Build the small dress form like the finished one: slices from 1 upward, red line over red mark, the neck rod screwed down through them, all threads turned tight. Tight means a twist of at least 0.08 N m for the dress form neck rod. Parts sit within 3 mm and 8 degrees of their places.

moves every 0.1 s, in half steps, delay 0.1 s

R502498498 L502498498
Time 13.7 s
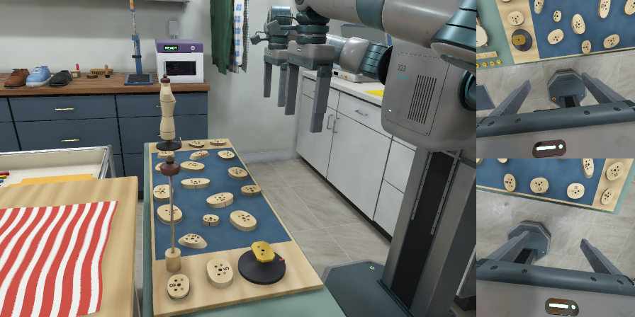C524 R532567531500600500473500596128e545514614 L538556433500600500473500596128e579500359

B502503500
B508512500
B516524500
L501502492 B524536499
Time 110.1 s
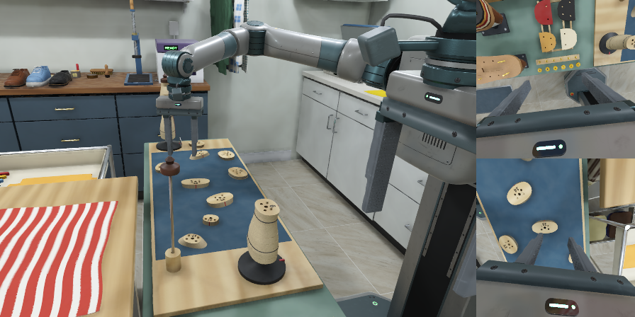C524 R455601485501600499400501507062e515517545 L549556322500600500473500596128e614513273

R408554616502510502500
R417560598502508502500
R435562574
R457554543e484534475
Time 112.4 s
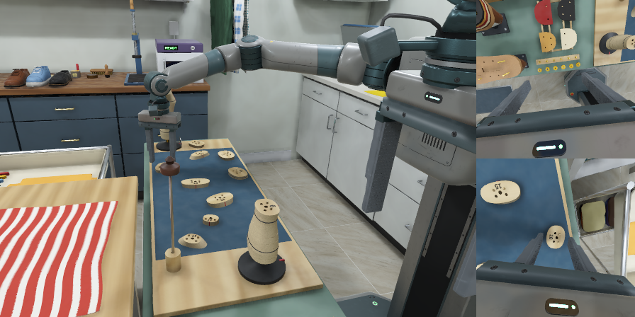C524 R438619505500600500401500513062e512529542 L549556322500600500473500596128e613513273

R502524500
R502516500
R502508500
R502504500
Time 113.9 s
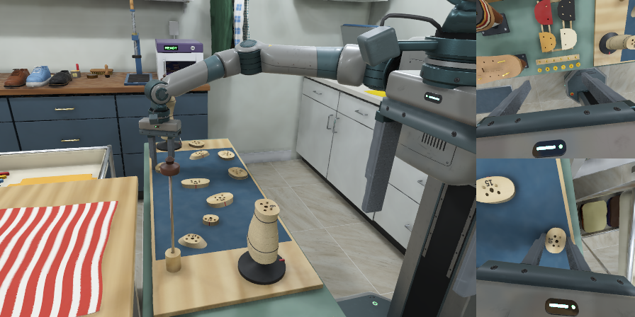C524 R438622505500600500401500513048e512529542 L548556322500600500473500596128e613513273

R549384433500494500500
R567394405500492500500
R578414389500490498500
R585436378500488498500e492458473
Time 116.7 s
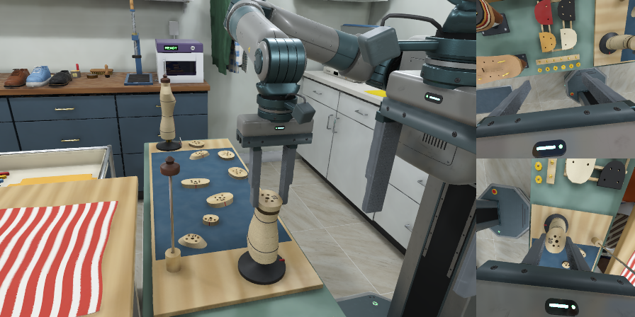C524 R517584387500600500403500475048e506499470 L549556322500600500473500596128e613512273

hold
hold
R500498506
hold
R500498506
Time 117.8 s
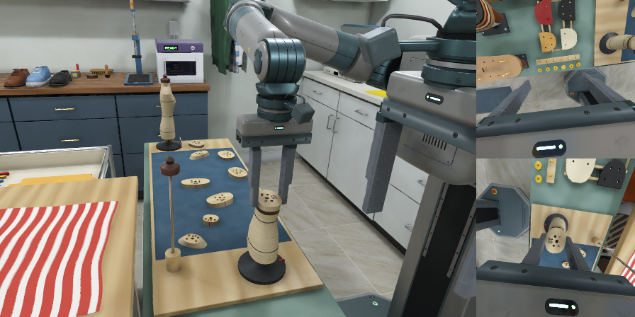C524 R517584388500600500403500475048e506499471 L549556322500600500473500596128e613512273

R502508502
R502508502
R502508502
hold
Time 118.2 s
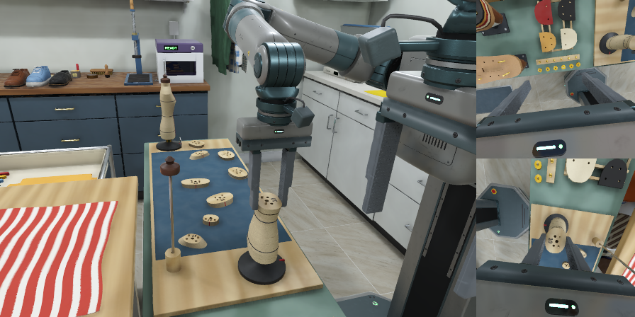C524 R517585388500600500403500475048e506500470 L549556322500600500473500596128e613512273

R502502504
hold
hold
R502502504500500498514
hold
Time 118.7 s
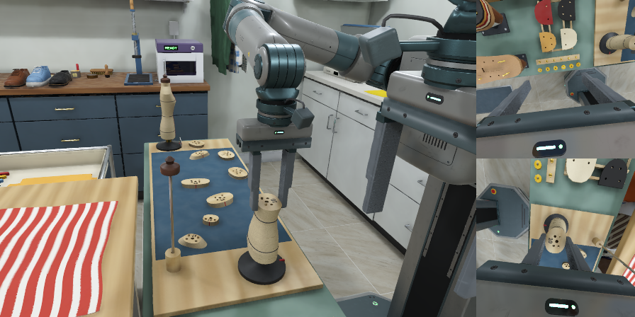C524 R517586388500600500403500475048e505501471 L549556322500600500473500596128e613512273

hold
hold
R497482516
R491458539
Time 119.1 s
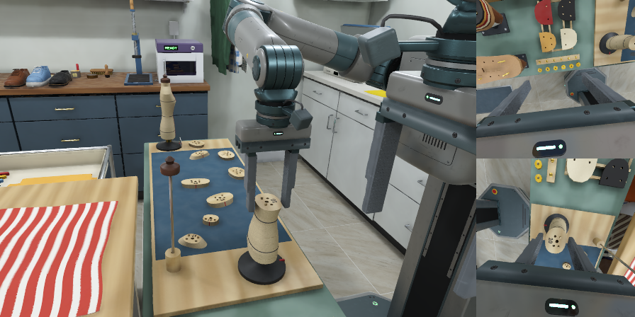C524 R517586388501600500403501475062e505501471 L549556322500600500473500596128e613512273

R478444579500498502500e499468576
R468450618502494502500e498470612
R459470648502490500500e496488638
R454492663504488500500e499504650
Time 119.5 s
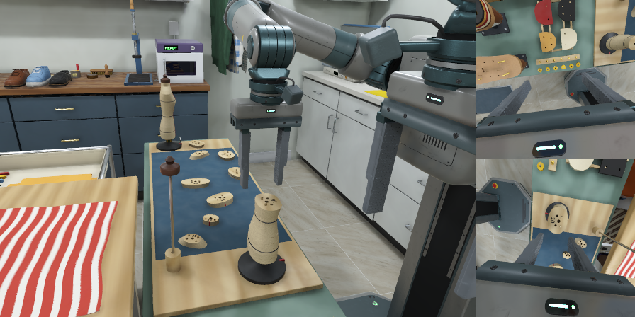C524 R512578401499600500404500473062e505497482 L549556322500600500473500596128e613512273

R452508665504486500500e505514651
R452520665506484500500
R452524663506484502500
R454528663506482502500
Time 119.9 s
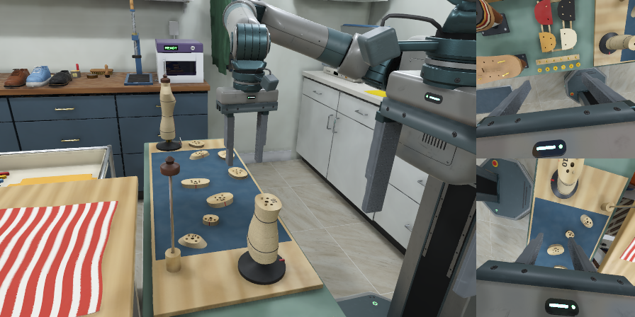C524 R503580432499600502407500464062e507499515 L549556322500600500473500596128e614512273

R454530663506480502500e535536635
R452532663506480502500e543536631
R450530663508480503500e549532624
R450530661508478503500e555538622
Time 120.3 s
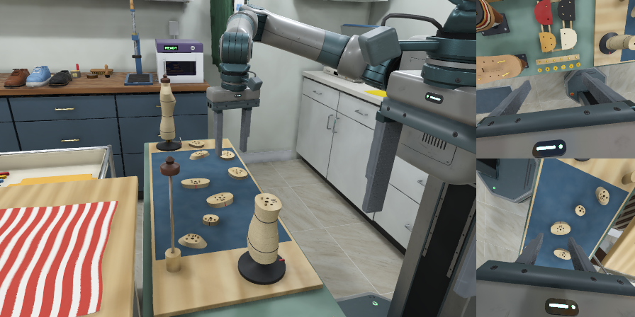C524 R496585457498600504411500455062e511504533 L549556322500600500473500596128e614512273

R452530661506478502504e560536611
R450532661506478504500e565536605
R450530661506478504500
R448530661506478504500
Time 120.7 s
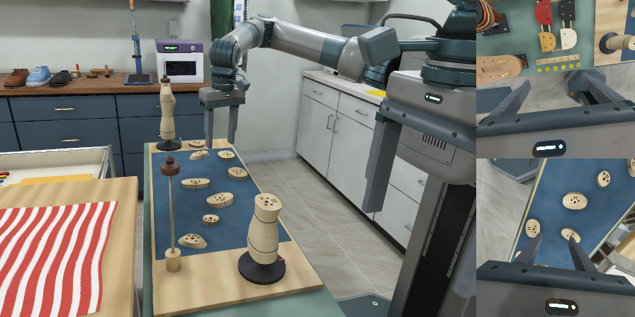C524 R486591487495600507418500442066e525512559 L549556322500600500473500596128e613512273

R448530661506478504500
R449530659506480504500
R447530659506480506503e562532561
R447530659506480506500e558526552
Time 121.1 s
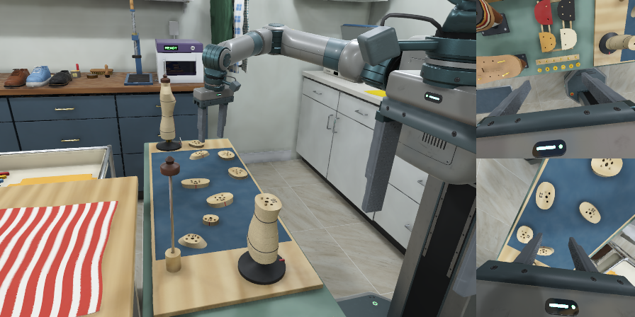C524 R477597515492599509426500433069e537519573 L549556322500600500473500596128e613512273

R447532659506482504500e553520544
R447534657506482504500
R447540655504484504500
R447548653504486504500
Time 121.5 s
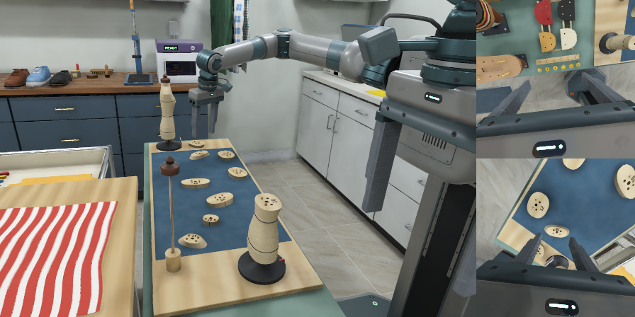C524 R468602538489599510433500426069e545522578 L549556322500600500473500596128e613512273

R454552637504490504500
R462554612
R473548576502496504500
R483538545
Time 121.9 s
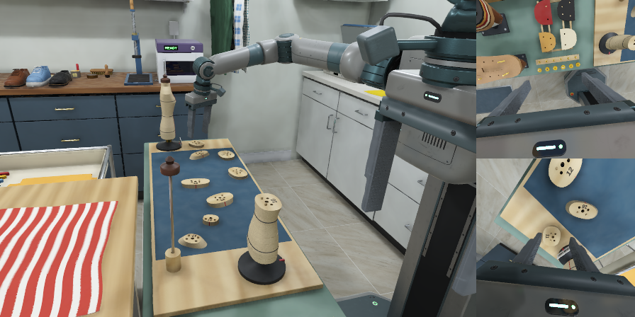C524 R461612561488599511437501422069e548526581 L548555322500600500473500596128e613512273

R491522519
R498510506
hold
hold
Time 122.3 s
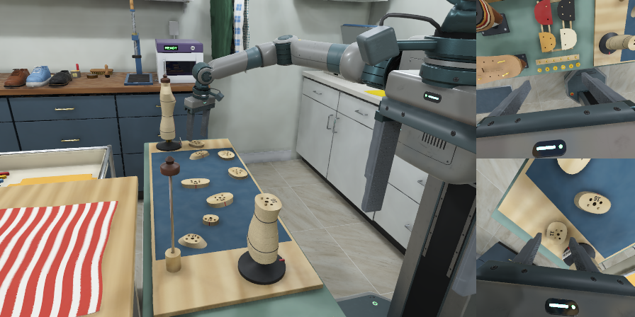C524 R459616565487599511438500421069e548528581 L548556322500600500473500596128e613512273

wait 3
R502496496
R502496494
hold
hold
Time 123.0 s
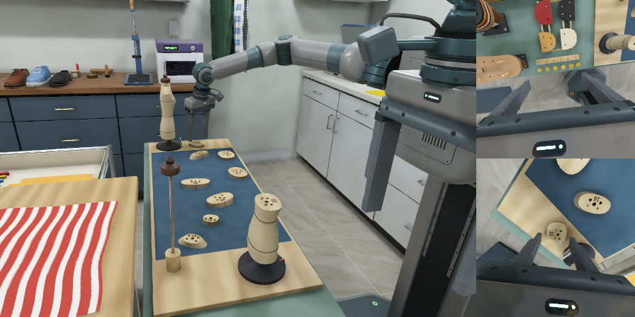C524 R459616565486598511438500422069e548528581 L548556322500600500473500596128e613512273

hold
R502510500e492494493
R502522500500502500500
R502530500
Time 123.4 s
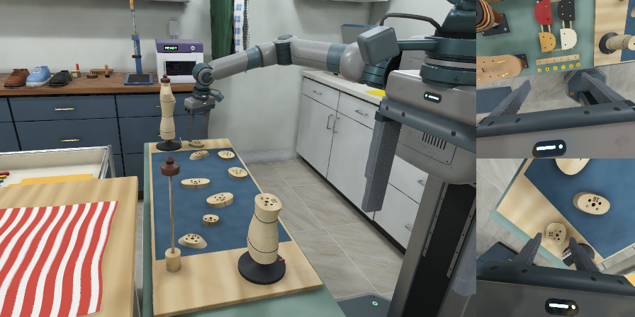C524 R459618565487599511438500422069e547528581 L549556322500600500473500596128e613512273

R502530498
R502524498
R502518500
R502508500
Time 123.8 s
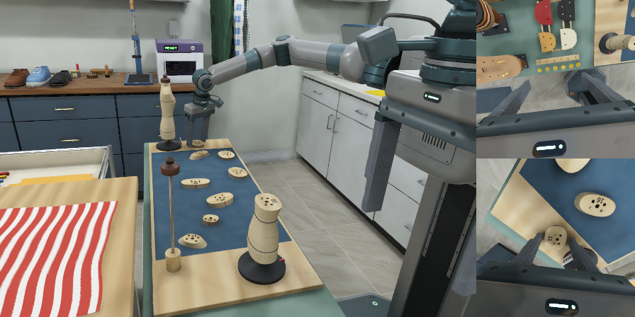C524 R459623565487599511437500422069e546529580 L548556322500600500473500596128e613512273

hold
hold
hold
R502498500500500500479
hold
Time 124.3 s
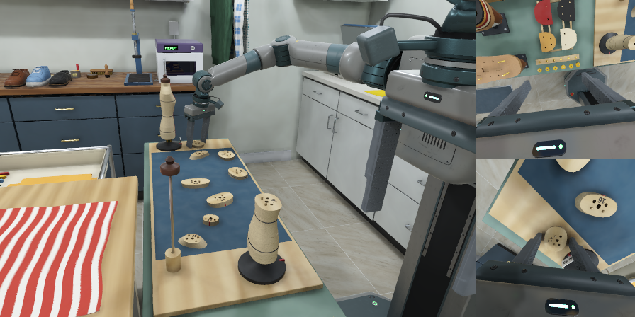C524 R459623565487599511437500422069e546529580 L548556322500600500473500596128e613512273

hold
R502498498
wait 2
R516468479
R529440454500502500500
R544418415500506500500
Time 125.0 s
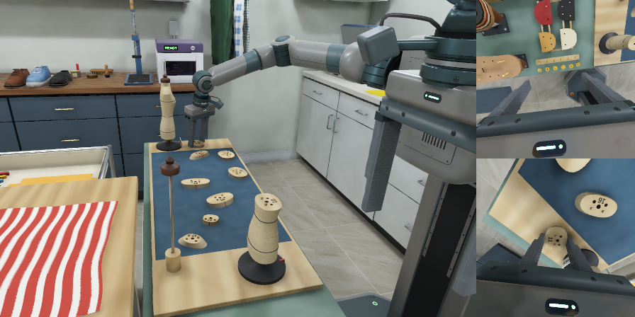C524 R460621563487599511437500422053e548528581 L548556322500600500473500596128e613512273

R552418383500508500500
R556428360500512500500e483474487
R555440350500512498500
R553450343500514498500
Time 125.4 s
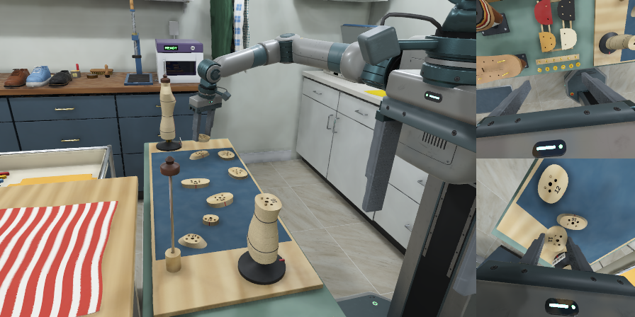C524 R467610547486598512434500425053e549526581 L549555322500600500473500596128e613512273

R553456341498516498500
R552460339498518498500
R552462339498520498500e421462428
R552464337500520498500e414458416
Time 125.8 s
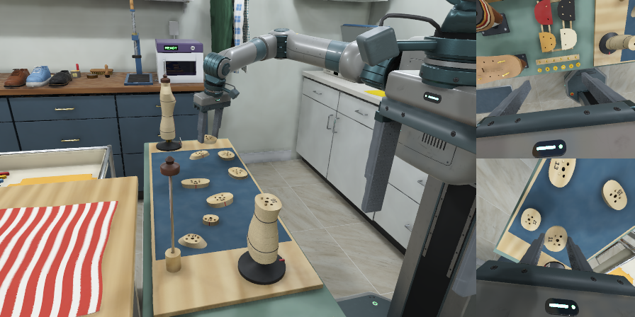C524 R476602521487598513427500431053e540521575 L548556322500600500473500596128e613513273

R552464337500520500500e412458406
R551464339500520500500e413462396
R551464339498522500500e416460384
R551464341498522498500e419460372
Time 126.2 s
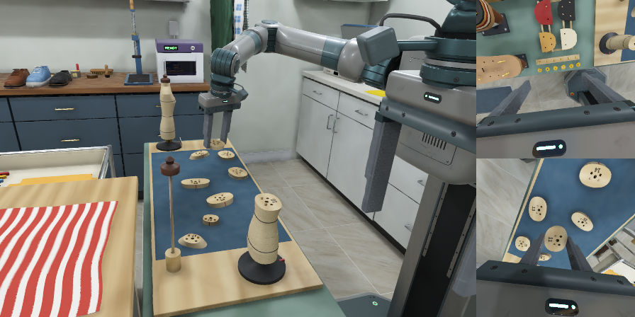C524 R484596493489598515420500440053e526514560 L548556322500600500473500596128e613512273

R551462341498522498500e425458364
R551462341498522500500e434460359
R551462341498522500500e442460350
R551464341498520500500
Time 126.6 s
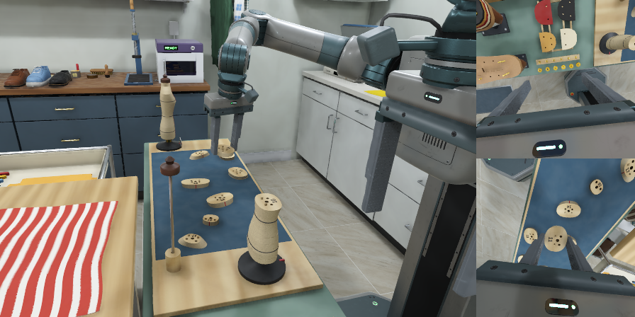C524 R493589462492598516412500453053e510505531 L548556322500600500473500596128e613512273

R551462341498520500500
R551464341498518500500
R551464343500518500500e481472338
R551466343500516500500e492476337
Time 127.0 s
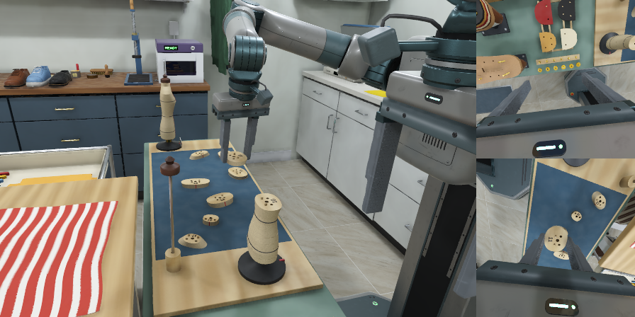C524 R501584438493598517407500462053e505501511 L549556322500600500473500596128e613512273

R551468341498516500500e504476336
R551474341498514500500e511488340
R551480345498512500500e521492343
R546492365498510500500
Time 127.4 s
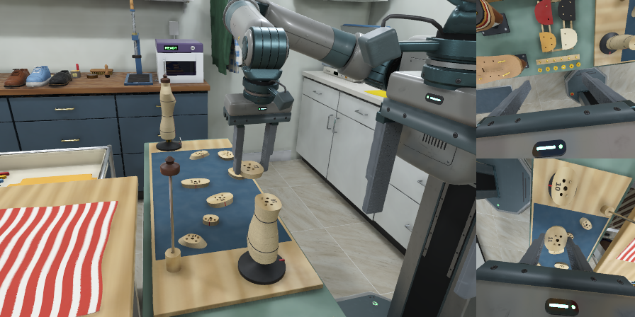C524 R509578411495598518404501471053e505496482 L549556322500600500473500596128e613512273

R538504390
R527512430
R515516463
R507512486
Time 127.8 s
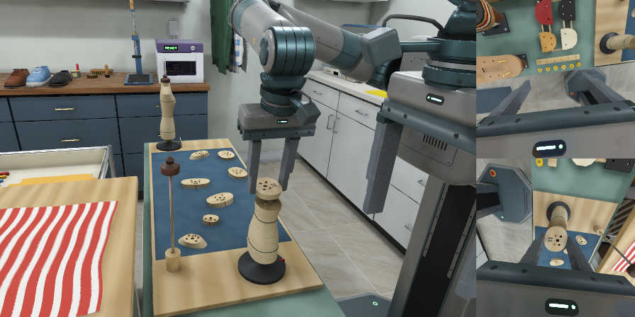C524 R517579389496598518403501476053e509498460 L549556321500600500473500596128e613512273

hold
hold
hold
hold
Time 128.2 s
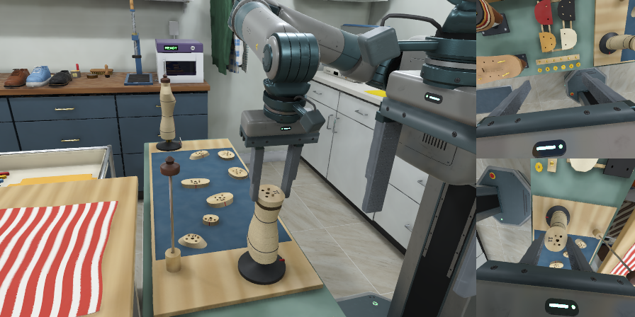C524 R517580388496598517403500476053e509498460 L549556322500600500473500596128e613512273

hold
R502498506
R501498508
hold
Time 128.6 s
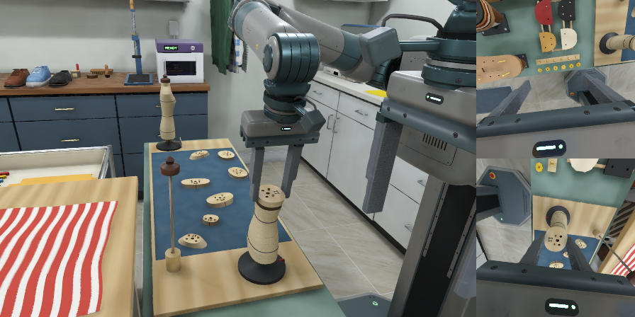C524 R517580388496598517403501476053e509498460 L549556322500600500473500596128e613512273

hold
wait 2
R502502502
R500504502500502502500
R500508502
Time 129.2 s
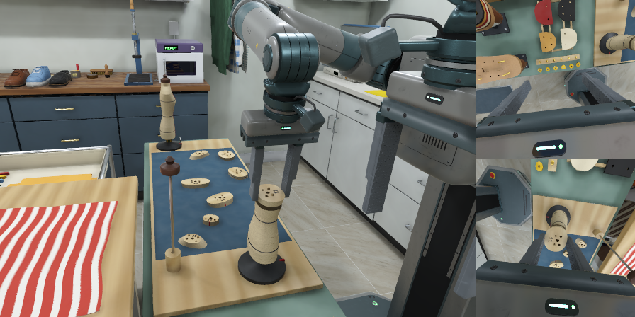C524 R517580388496598517403501476053e509499460 L549556322500600500473500596128e613512273

R500508502
R502508502
R502506502
R502504502
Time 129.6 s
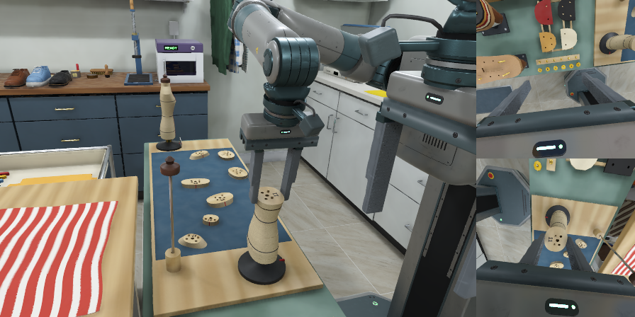C524 R517582388496598517403500477053e509500460 L549556322500600500473500596128e613512273

hold
hold
R502502504500500500514
hold
hold
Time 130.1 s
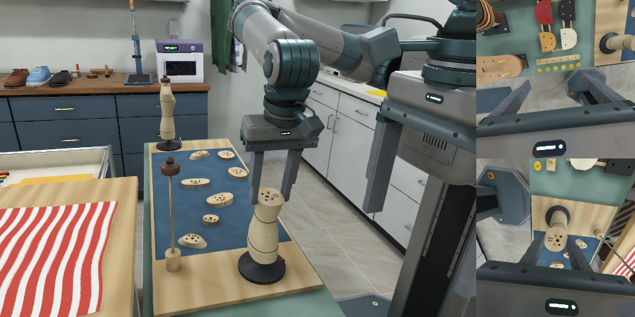C524 R517583388496598517403500476067e508500460 L549556322500600500473500596128e613512273

hold
R499488512
R493468536498506500500e498478532
R487454569498518500500
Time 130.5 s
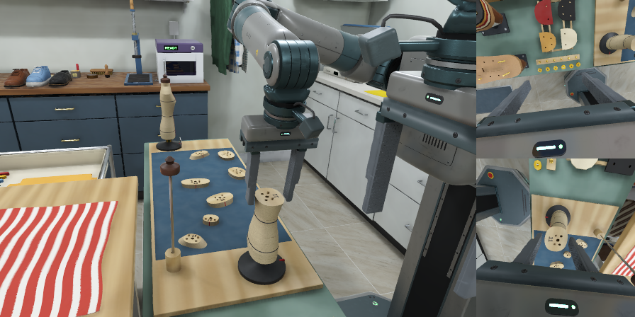C524 R517581390496598517403500477067e508499462 L549556321500600500473500596128e613512273

R480462609498536500500
R478484639496552500500
R477508653496566500500e483496651
R481524655496576500500e491504656
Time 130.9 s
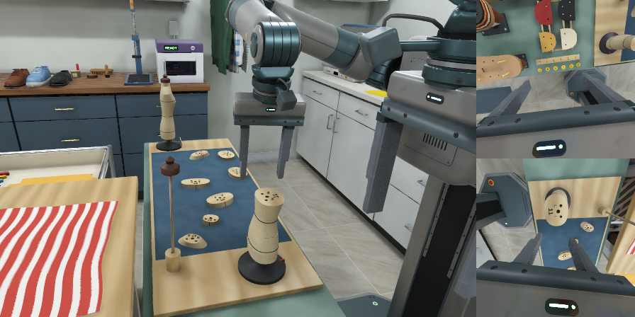C524 R513577407499599516400499498067e506495477 L549556322500600500473500596128e613512273

R483532649496584500500e501506652
R484538645496588500500
R482538641496592502500
R482538641496596502500
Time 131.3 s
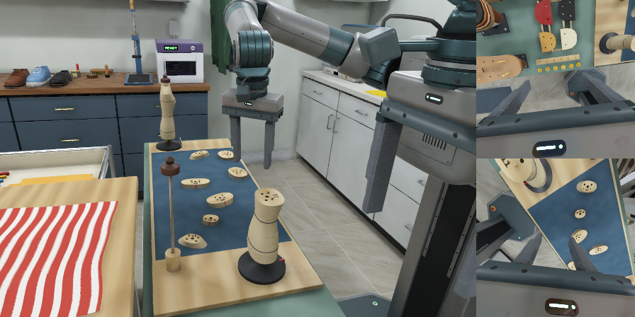C524 R509583435506599511414500552067e507497511 L549556322500600500473500596128e614512273

R482536639496598504500e537524651
R480536639498600504504e548522648
R480534637498600504500
R478534637500600504500
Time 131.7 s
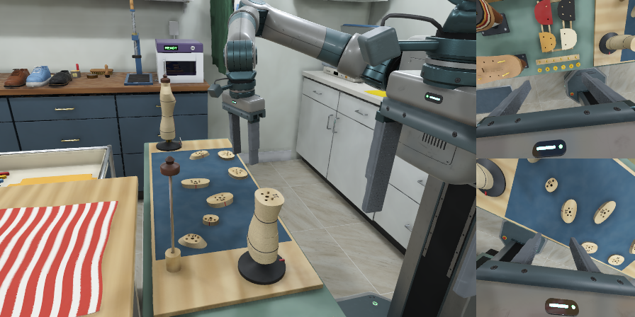C524 R506589456508600504451500587071e512500531 L549556322500600500473500596128e614512273

R476534637500600506500
R476534639502600506500
R474532639502600506500e580538614
R474532641502598506503e583538602
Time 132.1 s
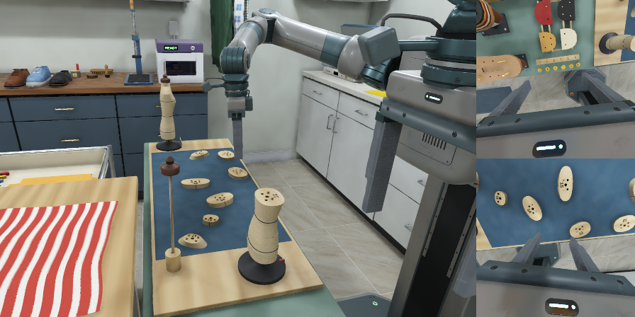C524 R502595479506600499509500600071e524506555 L549556322500600500473500596128e613513273

R472532642504594506500e585554598
R474534645504590504500e586566590
R471536648504586504500e585562578
R473540650506580504500
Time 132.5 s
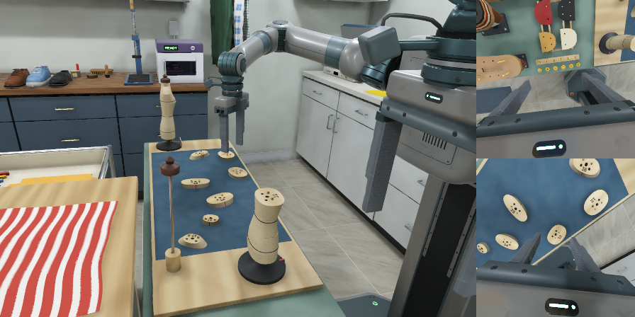C524 R496602507503600497565500576074e543518577 L549556322500600500473500596128e613512273

R473546648506572504500
R478552639506560502500
R484554613504544502500
R490550582502526502500
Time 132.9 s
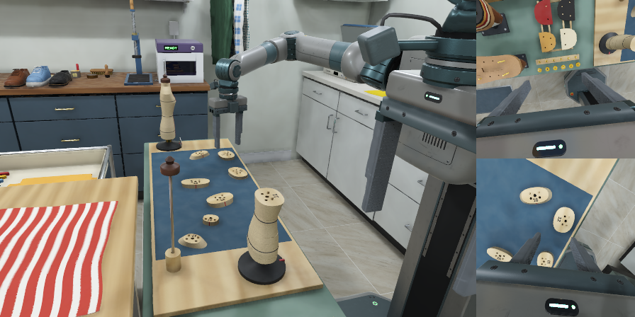C524 R492611531501600499589500546074e555525585 L549556322500600500473500596128e613513273

R497538548502512502500
R500526522502504500500
R501512508
R502504500
